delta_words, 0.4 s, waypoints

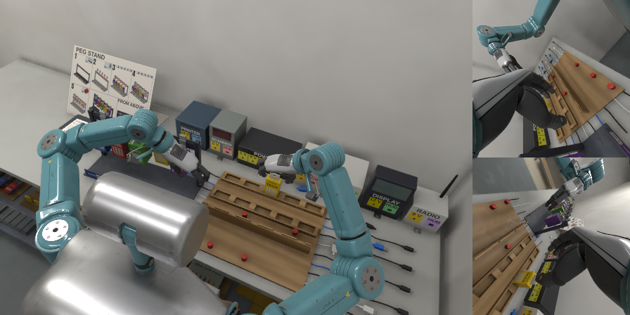R 150 716 660, 9 92 39, -93 -7 36, 56, tips 15 11 124, 21 82 126, 4 82 125. L -101 747 673, 16 96 23, -91 5 41, 56, tips 15 -11 124, 21 -82 125, 4 -82 126. Base. Camera 948, 3 70 72, 100 -5 0

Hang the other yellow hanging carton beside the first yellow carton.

R left 1 open 1t500500500i500499500m500499500 L left 1 open 1t500500500i500500500m500501500 B509431488
